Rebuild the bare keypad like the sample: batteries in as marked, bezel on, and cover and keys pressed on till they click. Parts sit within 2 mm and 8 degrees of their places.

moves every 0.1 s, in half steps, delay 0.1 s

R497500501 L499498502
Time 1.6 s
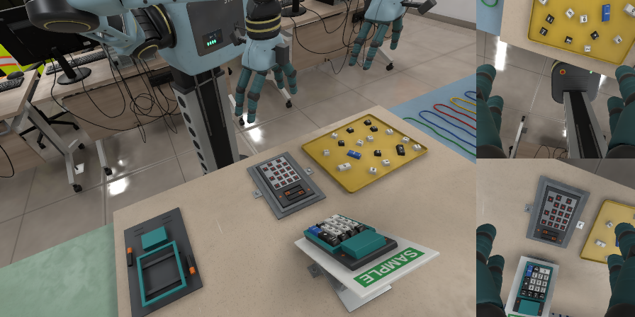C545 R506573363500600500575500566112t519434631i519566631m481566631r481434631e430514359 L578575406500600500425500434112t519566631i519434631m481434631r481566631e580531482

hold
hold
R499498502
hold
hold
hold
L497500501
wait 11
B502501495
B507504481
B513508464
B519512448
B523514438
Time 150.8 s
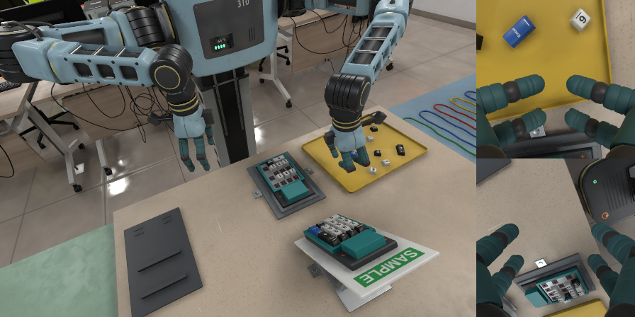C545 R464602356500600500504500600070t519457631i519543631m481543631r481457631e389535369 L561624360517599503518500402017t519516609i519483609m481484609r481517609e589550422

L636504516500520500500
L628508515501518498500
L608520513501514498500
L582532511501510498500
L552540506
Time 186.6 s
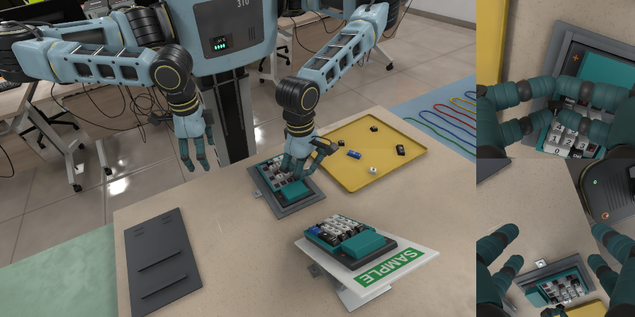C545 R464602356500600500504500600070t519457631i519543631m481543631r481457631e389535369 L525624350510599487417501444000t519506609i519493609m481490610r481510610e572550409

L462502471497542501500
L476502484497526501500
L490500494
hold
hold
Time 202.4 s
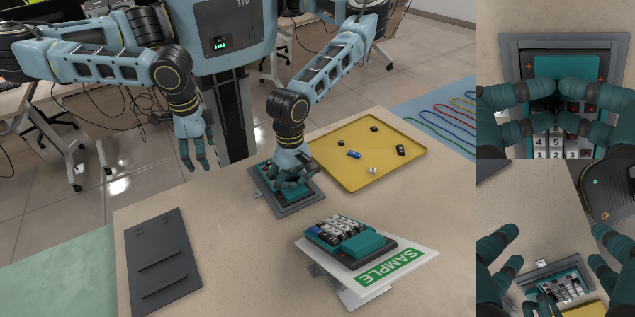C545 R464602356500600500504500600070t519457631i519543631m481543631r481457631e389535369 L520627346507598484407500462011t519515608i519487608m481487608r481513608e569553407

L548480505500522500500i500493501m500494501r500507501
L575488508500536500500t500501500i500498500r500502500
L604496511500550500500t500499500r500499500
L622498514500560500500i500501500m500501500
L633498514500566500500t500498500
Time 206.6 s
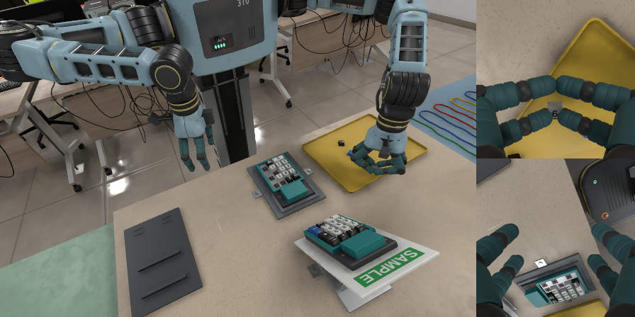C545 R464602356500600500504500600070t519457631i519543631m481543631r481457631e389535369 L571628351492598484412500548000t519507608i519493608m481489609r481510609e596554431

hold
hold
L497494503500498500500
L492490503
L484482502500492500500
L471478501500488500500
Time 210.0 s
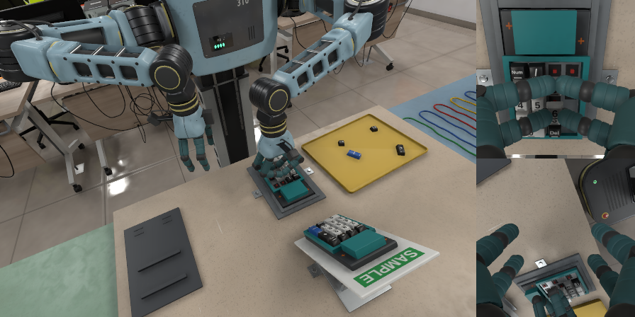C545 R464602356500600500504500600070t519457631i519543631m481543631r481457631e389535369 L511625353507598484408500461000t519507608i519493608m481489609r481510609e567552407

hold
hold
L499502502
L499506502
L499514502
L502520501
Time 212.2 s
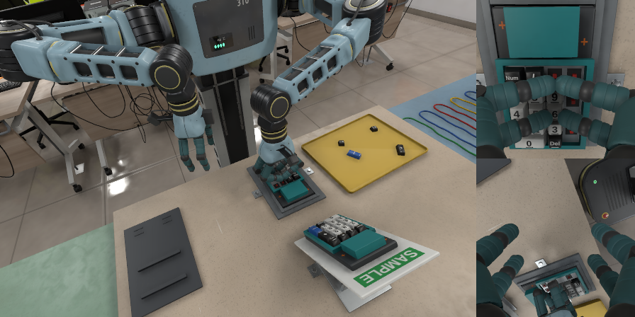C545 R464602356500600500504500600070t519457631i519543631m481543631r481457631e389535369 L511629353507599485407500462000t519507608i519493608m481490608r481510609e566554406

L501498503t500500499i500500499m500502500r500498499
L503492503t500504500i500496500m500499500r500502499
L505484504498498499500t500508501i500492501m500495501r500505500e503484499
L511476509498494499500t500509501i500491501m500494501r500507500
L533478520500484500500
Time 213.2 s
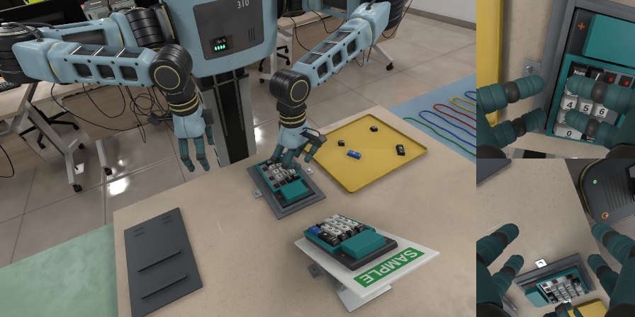C545 R464602356500600500504500600070t519457631i519543631m481543631r481457631e389536369 L530625362511598486425499434017t519516609i519483609m481484609r481517609e582550416

L631500576503432499500
L629500576503432499500
L625504574503434499500
L616510570503438499500
L596522560503448499500e541504573
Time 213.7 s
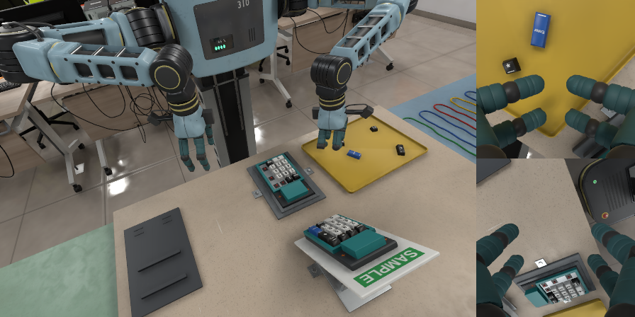C545 R464602356500600500504500600070t519457631i519543631m481543631r481457631e389536369 L557625378515599493464499407017t519516609i519483609m481484609r481517609e598549435

L574534546501460498500e526506552
L546542530501474498500
L524542516
L508532508
L503518503
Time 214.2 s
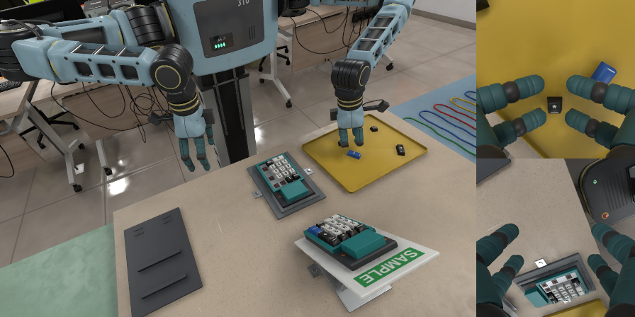C545 R464602356500600500504500600070t519457631i519543631m481543631r481457631e389535369 L567633384517599497483500402017t519516609i519483609m481484609r481517609e602551442

L501508503
hold
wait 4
L497500501
hold
hold
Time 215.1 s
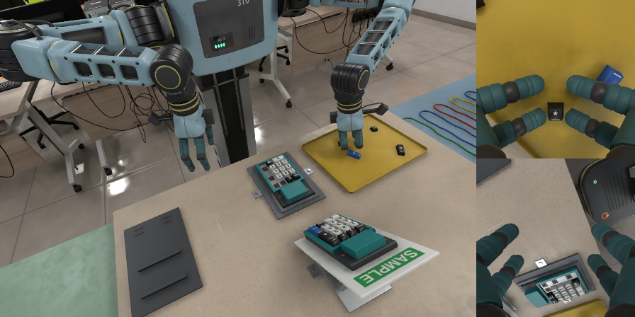C545 R464602356500600500504500600070t519457631i519543631m481543631r481457631e389535369 L567634384517598497482500402017t519516609i519483609m481484609r481517609e602552442

hold
Lt500495500i500505500m500505500r500495500
hold
Lt500495500i500505500m500505500
Lt500495500i500505500m500505500r500495500
Lt500495500i500505500m500500499r500500501
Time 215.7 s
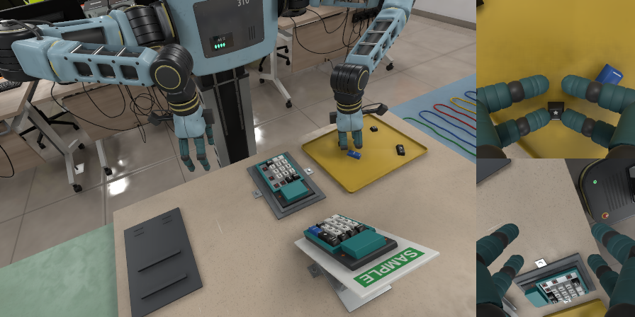C545 R464602356500600500504500600070t519457631i519543631m481543631r481457631e389535369 L567634384517598497482500402007t519511609i519488609m481488610r481513609e602552442

Lt500495500i500505500m500500499r500501500
Lt500495500i500505500
Lt500500499i500500499m500502499r500498499
L499498502t500499498i500503497m500505497r500494497
L499494502t500500498i500501498m500503498r500496498
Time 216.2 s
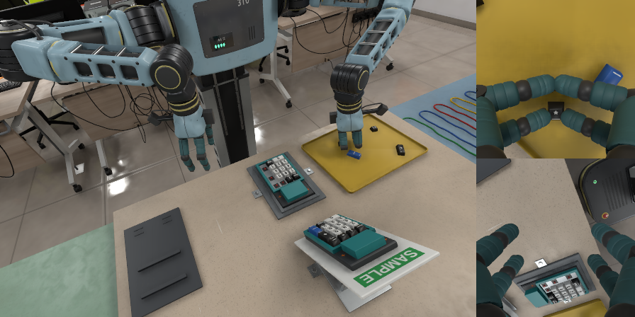C545 R464602356500600500504500600070t519457631i519543631m481543631r481457631e389535369 L567634384517598497482500402000t519506609i519492609m481489609r481512609e602552442

L499486502t500498499i500504498m500505498r500495498
L498470499500502500500t500499500i500502500m500502500r500498500
L493456495500504500500
L482450486500510500500i500501499m500502499r500498499
L468454478500516500500
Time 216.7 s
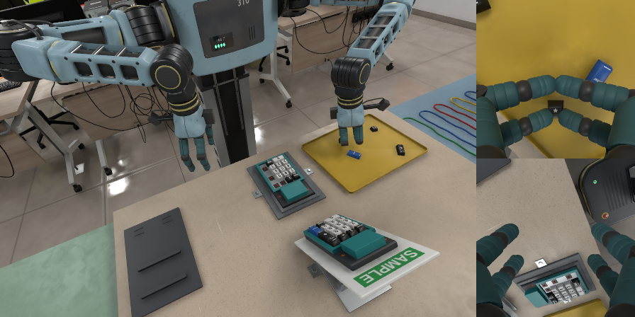C545 R464602356500600500504500600070t519457631i519543631m481543631r481457631e389535369 L566628383517599497480500402000t519506609i519493609m481490609r481510609e602550442

L452468465500526500500
L441482454500534500500
L433494448500538500500
L429498446500540500500
L426498445500540500500e455498436
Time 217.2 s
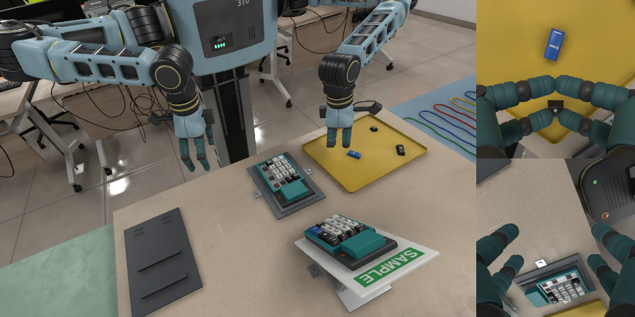C545 R464602356500600500504500600070t519457631i519543631m481543631r481457631e389535369 L555624374516598494461501408000t519506609i519493608m481490609r481510609e597549433

L426498445497540501500e450498438
L426498445497542501500
L426500445497542501500
L426500445499542502500
L427500446497542501500
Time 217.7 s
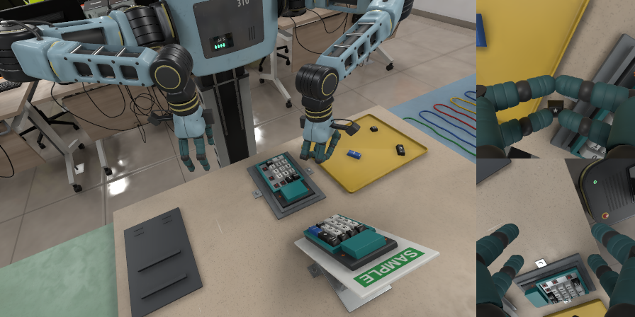C545 R464602356500600500504500600070t519457631i519543631m481543631r481457631e389535369 L538624361513599489432501426000t519506609i519493608m481490609r481510609e584549418

L427498448497542501500
L427498448497540501500
L426500449497540501500
L431500452497538501500
L441502460497532501500
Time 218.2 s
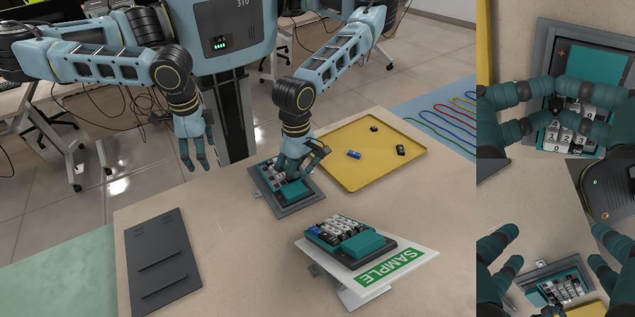C545 R464602356500600500504500600070t519457631i519543631m481543631r481457631e389535369 L523624350509599486415501447000t519506609i519493608m481490609r481510609e573551410

L455504468498526499500
L471504481498516499500
L485502489497510501500
hold
L500498500
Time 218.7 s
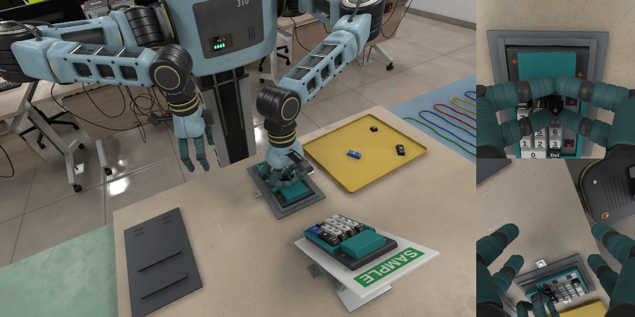C545 R464602356500600500504500600070t519457631i519543631m481543631r481457631e389535369 L515625344507599485408501461000t519506609i519493608m481490609r481510609e564552405

hold
L501498503500500500500
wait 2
L501502503
L501506503
L503514503
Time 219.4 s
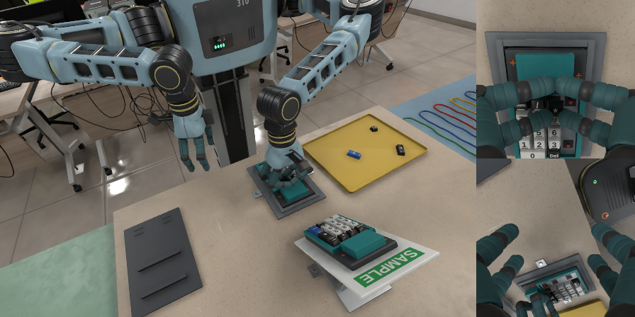C545 R464602356500600500504500600070t519457631i519543631m481543631r481457631e389535369 L515625344507599484408500461000t519506609i519493608m481490609r481510609e564553405

L503520503
L503524503
L500526504
L500526504
L500528504
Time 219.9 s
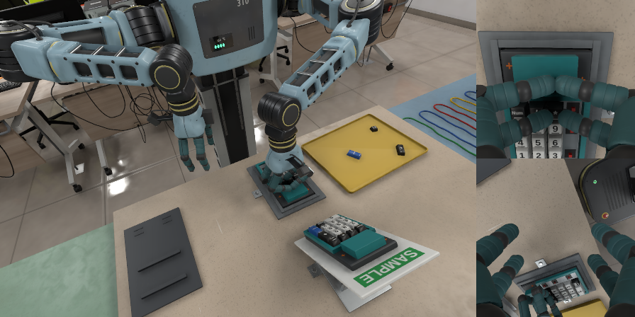C545 R464602357500600500504500600070t519457631i519543631m481543631r481457631e389535369 L515629344507599484408500461000t519506609i519493608m481490607r481511608e564555405

L501526503
hold
hold
hold
L500514504
L500506504
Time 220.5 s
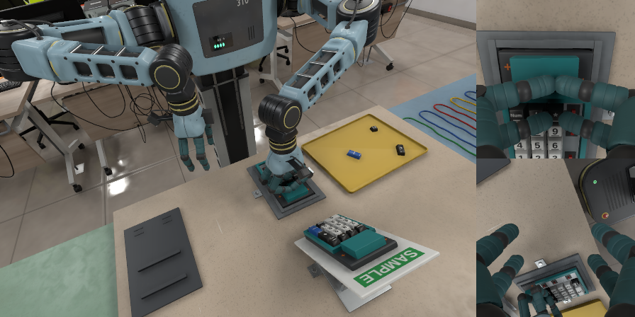C545 R464602357500600500504500600070t519457631i519543631m481543631r481457631e390535369 L515629344506599486408500461000t519506609i519493608m481490605r481511606e563555405

L500500504496502498500
L500494504
hold
hold
hold
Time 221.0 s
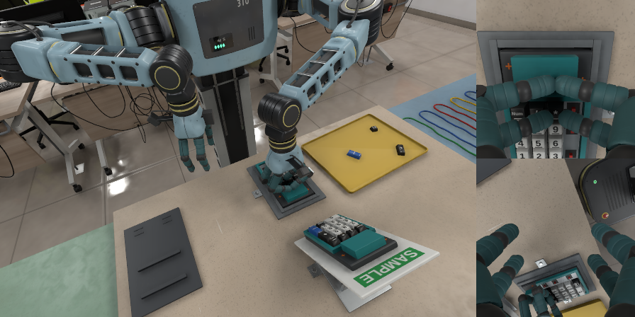C545 R464602356500600500504500600070t519457631i519543631m481543631r481457631e389535369 L515629344507599485408500462000t519506609i519493608m481490608r481511608e564555405

hold
L501496503t500500499i500501499m500501500r500498499
L501492503t500504500i500497500m500498500r500501500
L505482504500498500500t500509501i500492501m500494501r500505501
L512476507500496500500t500509501i500491501m500493501r500506501
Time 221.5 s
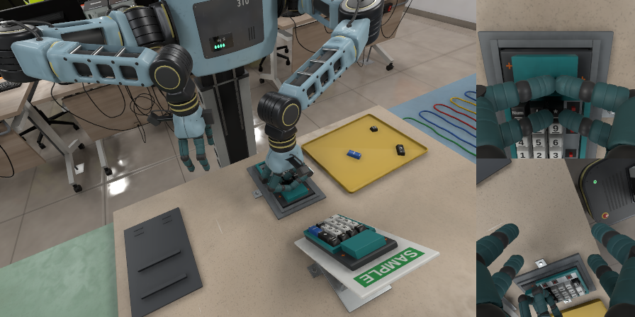C545 R464602356500600500504500600070t519457631i519543631m481543631r481457631e389535369 L515628344507599484408500462000t519507608i519492608m481490608r481510609e564554405

L532478516500492500500t500507500r500505500
L556486526500486500500
L586492538500478500500
L609496550500472500500
L624498556500468500500
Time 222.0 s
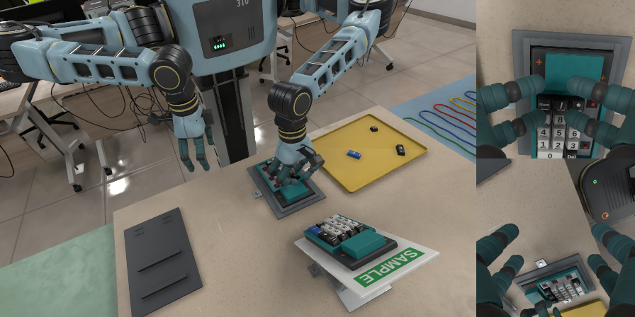C545 R464602356500600500504500600070t519457631i519543631m481543631r481457631e389535369 L526624349508598484412500453017t519517609i519484609m481483609r481516609e576551411

L629500559500466500500
L631500559502464501500e580488573
L630502561503464499500e575488579
L627504560503466499500e566490580
L618510556503468499500
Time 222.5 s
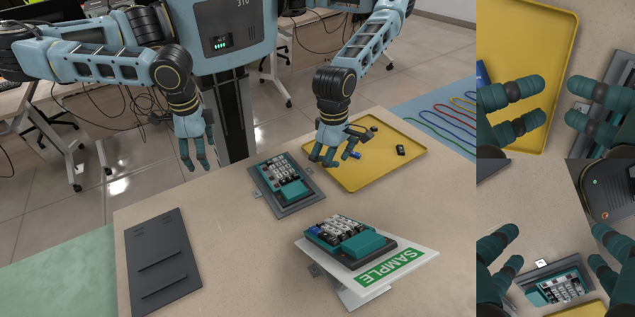C545 R464602356500600500504500600070t519457631i519543631m481543631r481457631e389535369 L553624361511598487426499433017t519517609i519483609m481483609r481516609e594549428

L598522545503474499500
L574534535503480499500
L546542524501488498500
L523540512
L508530506
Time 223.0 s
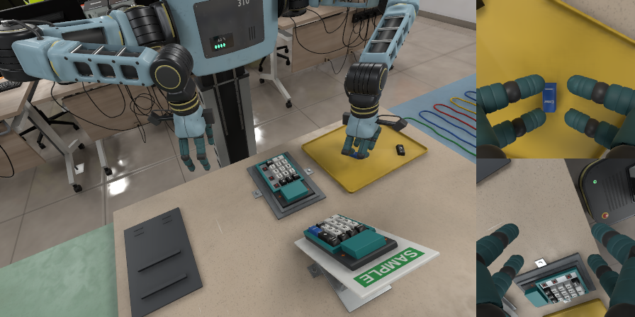C545 R464602356500600500504500600070t519457631i519543631m481543631r481457631e389535369 L571630369514599490438500422017t519517609i519483609m481483609r481516609e599551437

L501518503
hold
hold
hold
L499500502t500495500i500505500m500505500r500495500
hold
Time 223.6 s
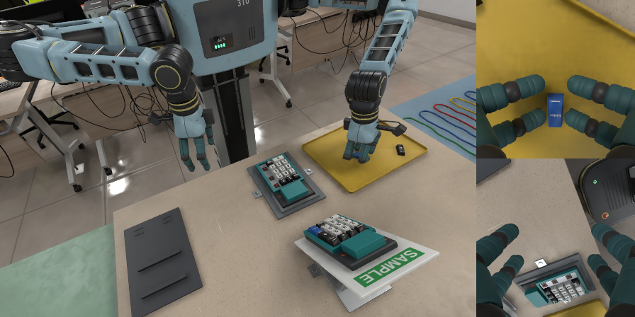C545 R464602356500600500504500600070t519457631i519543631m481543631r481457631e389535369 L571634369514598490438500421017t519517609i519484609m481483609r481516609e599552437

Lt500495500i500505500m500505500
Lt500495500i500505500m500505500r500495500
Lt500495500i500505500m500505500r500495500
Lt500495500i500505500m500500499r500501500
Lt500495500i500505500m500499499r500501500
